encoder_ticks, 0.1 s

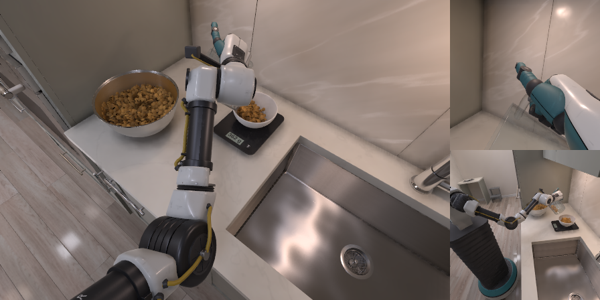R joints 37 38 76 40 -39 26, 674 -498 1168, 68 28 -68, 71 -50 50, 0, tips 66 95 79, 23 45 60, 5 46 58, -12 43 53, -29 46 54. Torso joints 442. Camera 91 -436 1550, 58 -10 -81, -11 -99 4
2472,2476,2909,2508,1599,2342,0,66,95,79,23,45,60,5,46,58,-12,43,53,-29,46,54,442

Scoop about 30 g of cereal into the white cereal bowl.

2483,2433,2956,2522,1550,2312,0,64,96,80,23,46,57,5,48,55,-12,45,51,-29,47,54,442
